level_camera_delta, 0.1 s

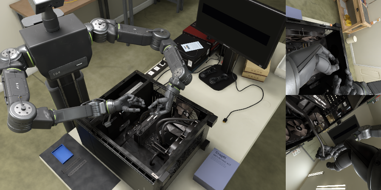R -32 821 695, 87 -22 -45, 48 16 86, 28, tips 13 19 104, 20 60 106, 5 59 105, -8 34 55, -18 32 50. L 17 825 678, -95 18 -25, -31 -69 66, 5, tips 12 -26 104, 14 -50 105, 6 -38 52, -8 -35 47, -18 -35 43. Base. Camera 1169, -2 73 68, 100 2 0

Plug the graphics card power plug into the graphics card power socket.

R500500500t500500500i500500500m500501500r500501499l500500500 L504500500521491509495t506471486i506529483m500500500r500500500l500500500 B500500500
